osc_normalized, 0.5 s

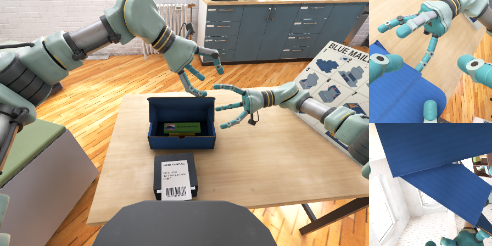R 586 -132 892, -2 98 -22, -71 14 69, 142, tips 0 -80 146, 69 40 147, -69 40 146. L 544 -68 1031, 6 -72 -69, -6 -69 72, 71, tips 0 43 147, 38 -22 146, -38 -22 147. Base. Head 0 44. Camera 109 -1 1281, 71 0 -70, 0 -100 0

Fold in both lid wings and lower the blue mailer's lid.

[-0.040, 0.274, 0.000, 0.000, 0.000, 0.000, -1.00, 0.000, 0.000, 0.000, 0.000, 0.000, 0.000, 0.000, 0.000, 0.000, -0.003, 0.004, -0.002, 0.000, 0.000, 0.000, 0.01, 0.000, 0.000, 0.000, 0.000, 0.000, 0.000, 0.003, 0.008, 0.004, 0.000, 0.000, 0.000, 0.000, 0.000]
